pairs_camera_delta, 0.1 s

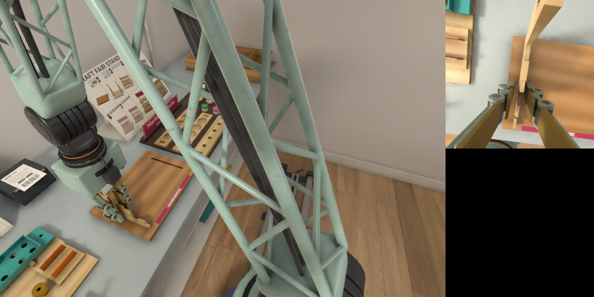R -304 184 653, 0 72 69, 38 -64 67, 24. Base. Head -38 44. Camera 1443, 0 -72 -70

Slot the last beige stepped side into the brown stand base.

position x=+0 y=+0 z=+0 rotation rx=+0.1 ry=-0.1 rz=+0.1 grip=+3 | base forward=+0 left=+0 turn_left=+0.0
